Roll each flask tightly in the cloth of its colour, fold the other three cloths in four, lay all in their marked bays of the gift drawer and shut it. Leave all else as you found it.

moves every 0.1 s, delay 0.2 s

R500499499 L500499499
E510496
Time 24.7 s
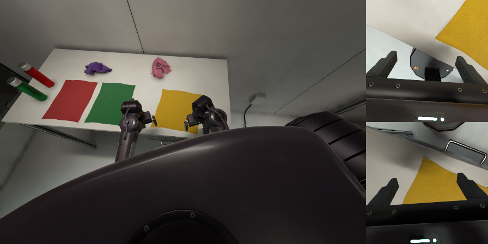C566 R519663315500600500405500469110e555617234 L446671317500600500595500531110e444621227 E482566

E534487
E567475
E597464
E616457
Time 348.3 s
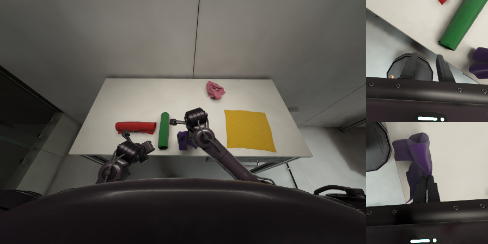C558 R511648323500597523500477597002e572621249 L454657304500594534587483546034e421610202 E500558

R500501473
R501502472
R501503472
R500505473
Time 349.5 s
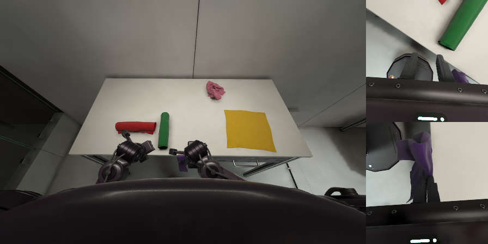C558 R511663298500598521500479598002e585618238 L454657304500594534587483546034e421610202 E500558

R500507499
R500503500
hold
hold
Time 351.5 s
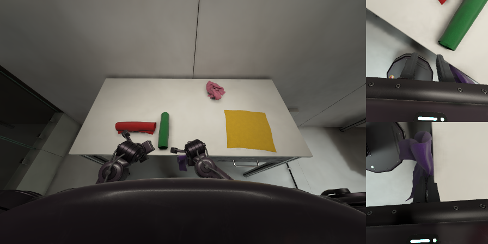C558 R511673303499599515500485599002e573621232 L454657305500594534587483546034e421610202 E500558

R500507514496501500500
R500507513497500500500
R501507514497500500500
R501508514497500500500
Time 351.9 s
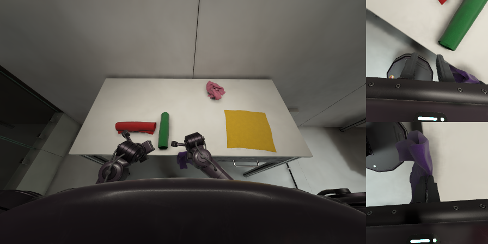C558 R511677309500600509501491600002e565623234 L454657304500594534587483546034e421610202 E500558

R500508513497500500500
R501507514498500500500
R501507514498500500500
R500506514497500500500
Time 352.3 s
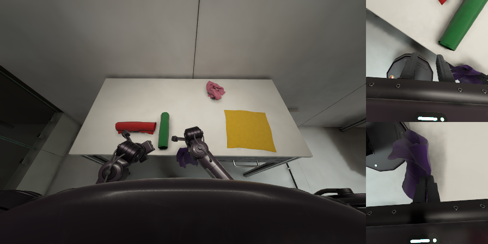C558 R511681316500600504500496600002e558623238 L454657304500594534587483546034e421610202 E500558

R501505515496500500500
R501504516496501500500
R501504515495501500500
R501503514494500500500
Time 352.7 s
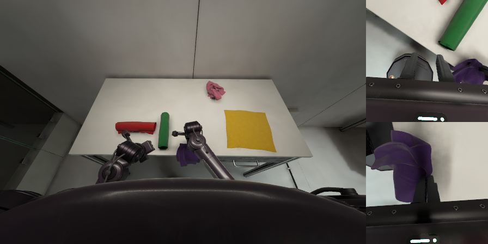C558 R511684323500600498500502600002e551623245 L454657304500594534587483546034e421610202 E500558

R501502514494500501500
R501500512495500501500
R500500509497500500500
R501500505498500500500
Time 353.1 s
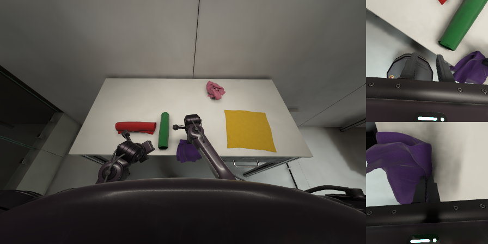C558 R512685329499599489501511599002e546621253 L454657304500594534587483546034e421610202 E500558

R501499502
R501499501499500500500
hold
hold
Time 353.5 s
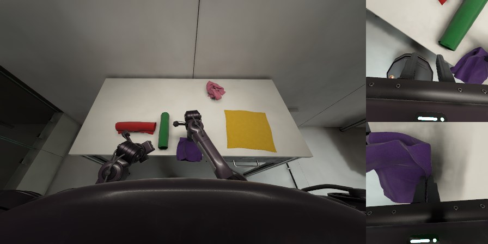C558 R511685332499599486500514599002e544620256 L454657304500594534587483546034e421610201 E500558

hold
hold
hold
hold
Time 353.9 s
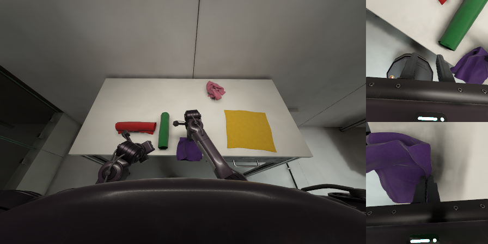C558 R512685332500599485501515599002e544620256 L454657304500594534587483546034e421610201 E500558

hold
hold
R500499499500500500490
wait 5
Re503500503
Re503499505
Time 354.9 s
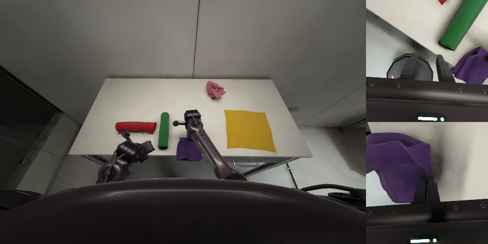C558 R511685332500599485500515599002e544620256 L454657304500594534587483546034e421610201 E500558

Re503498507
R501500499500500500534e503498510
Re503497511
R501499500e504497511
